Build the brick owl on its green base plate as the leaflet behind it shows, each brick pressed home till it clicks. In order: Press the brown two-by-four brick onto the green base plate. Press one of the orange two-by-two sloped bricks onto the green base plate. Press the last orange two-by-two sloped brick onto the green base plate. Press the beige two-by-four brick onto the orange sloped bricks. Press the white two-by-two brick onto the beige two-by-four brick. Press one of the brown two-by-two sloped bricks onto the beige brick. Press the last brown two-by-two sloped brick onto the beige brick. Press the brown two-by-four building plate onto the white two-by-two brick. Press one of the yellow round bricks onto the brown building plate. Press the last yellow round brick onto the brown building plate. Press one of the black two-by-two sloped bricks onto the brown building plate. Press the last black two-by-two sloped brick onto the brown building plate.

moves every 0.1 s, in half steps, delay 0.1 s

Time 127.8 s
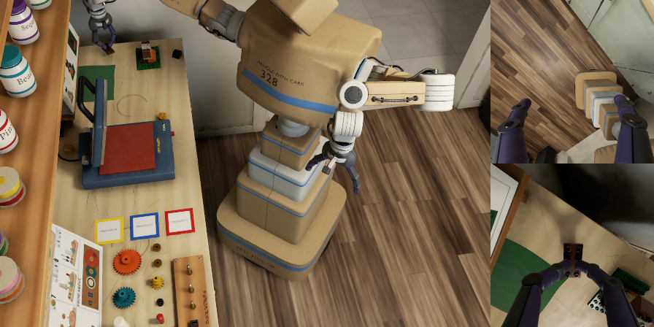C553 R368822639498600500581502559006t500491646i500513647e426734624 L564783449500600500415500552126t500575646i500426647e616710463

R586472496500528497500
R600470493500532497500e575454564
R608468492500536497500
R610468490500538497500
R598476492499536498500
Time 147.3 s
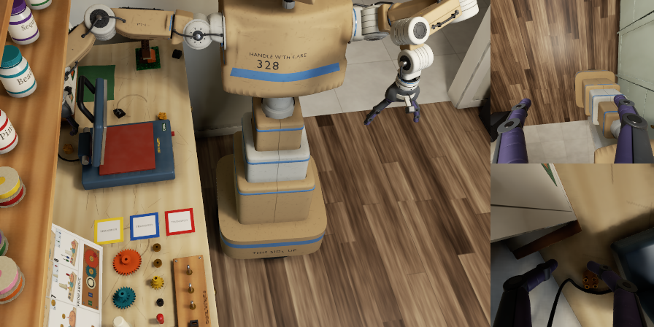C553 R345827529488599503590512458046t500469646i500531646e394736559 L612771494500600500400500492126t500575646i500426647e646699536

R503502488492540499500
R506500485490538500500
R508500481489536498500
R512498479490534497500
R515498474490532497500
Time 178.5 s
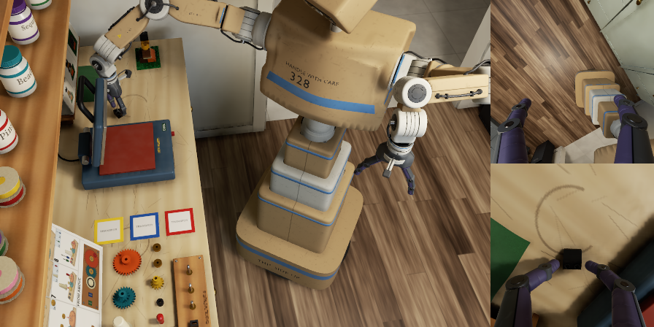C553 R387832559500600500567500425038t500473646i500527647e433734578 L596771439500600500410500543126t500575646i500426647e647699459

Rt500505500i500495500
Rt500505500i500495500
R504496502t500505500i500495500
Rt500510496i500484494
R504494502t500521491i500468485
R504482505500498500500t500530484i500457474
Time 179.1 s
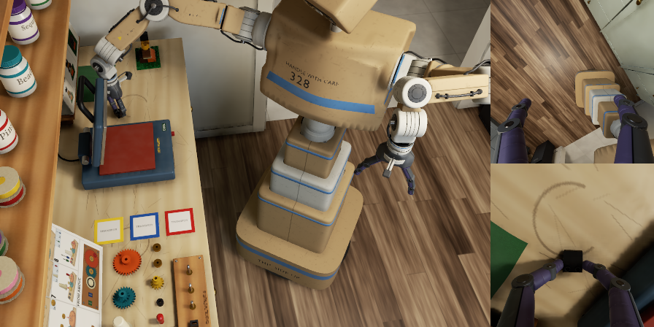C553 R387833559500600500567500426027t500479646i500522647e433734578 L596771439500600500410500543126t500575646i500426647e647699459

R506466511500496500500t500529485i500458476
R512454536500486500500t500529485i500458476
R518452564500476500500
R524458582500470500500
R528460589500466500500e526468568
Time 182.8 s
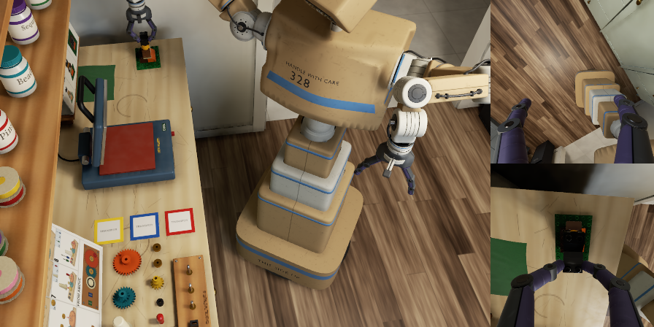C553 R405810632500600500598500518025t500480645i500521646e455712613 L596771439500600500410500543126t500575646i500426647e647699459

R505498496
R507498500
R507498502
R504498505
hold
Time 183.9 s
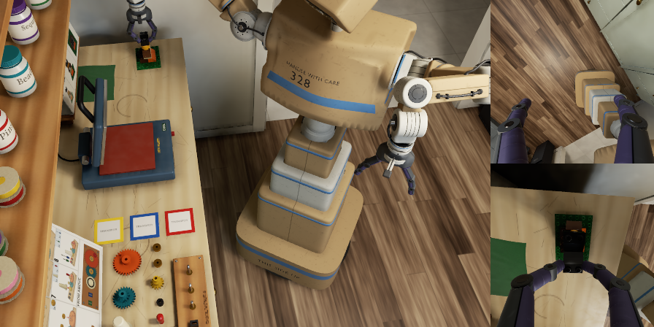C553 R405811632500600500598500518024t500481645i500522646e454713614 L597771439500600500410500543126t500575646i500426647e646699459

R503518500500498500500
hold
hold
R500508500t500522491i500467485
R500498500t500508498i500488497
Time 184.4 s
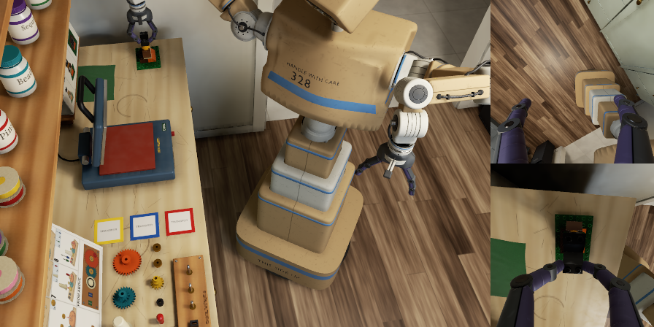C553 R405811632500600500598500519025t500480645i500521645e454713614 L597771439500600500410500543126t500575646i500426647e646699459

R500498500t500499500i500501500
R503496500t500497500i500502500
R503482500t500495500i500504500
R507466500t500481500i500516500
R524446505t500474501i500526500
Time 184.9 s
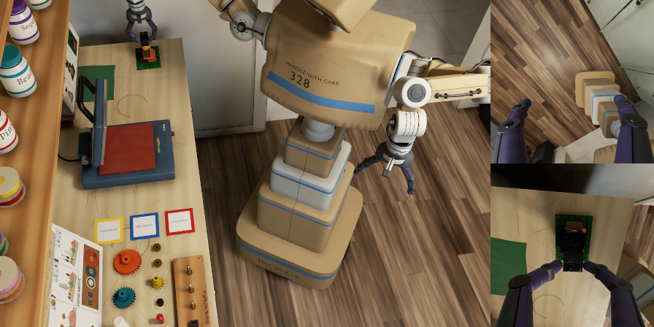C553 R405808632500600500598500519039t500473645i500528646e456710613 L596771439500600500410500543126t500575646i500426647e646699459

R544434509t500479501i500521501
R561434512i500511500
R568444511i500503500
R556460511
R539472509
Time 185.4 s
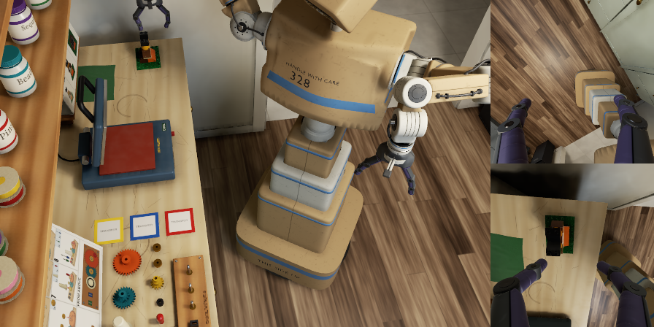C553 R419794635499600500598501519079t500452646i500547647e469697614 L597771439500600500410500543126t500575646i500426647e646699459

R524484505
hold
hold
hold
hold
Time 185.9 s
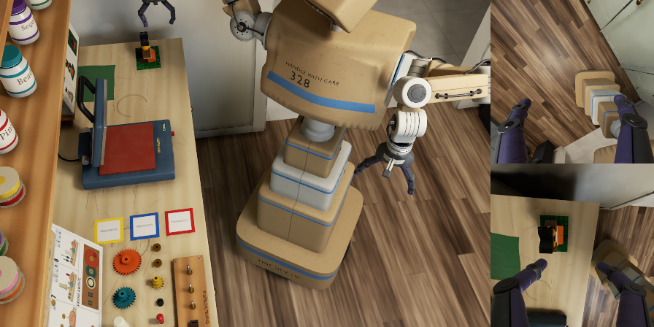C553 R421793635500600500598500519079t500452646i500547647e471696614 L596771439500600500410500543126t500575646i500426647e646699459

hold
hold
hold
hold
hold
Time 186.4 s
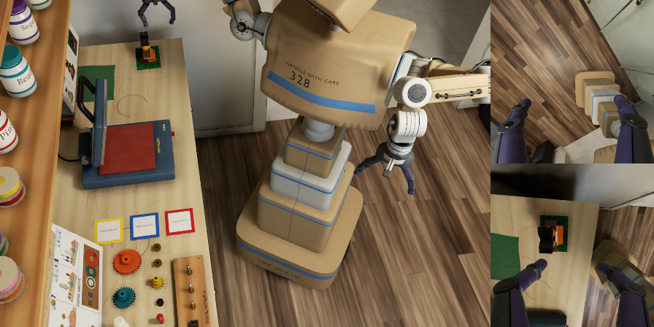C553 R421793635500600500598500519079t500452646i500547647e471696614 L596771439500600500410500543126t500575646i500426647e646699459

hold
hold
hold
hold
hold
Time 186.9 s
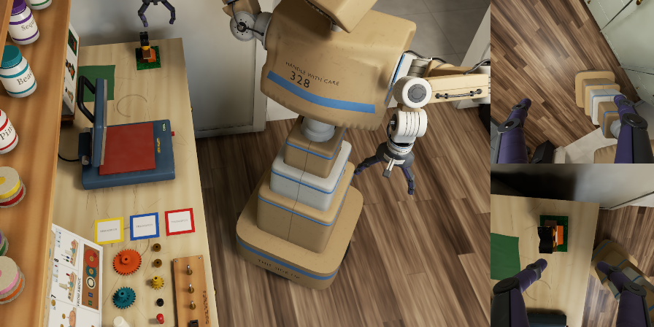C553 R421793635500600500598500519079t500452646i500547647e471696614 L596771439500600500410500543126t500575646i500426647e646699459

done
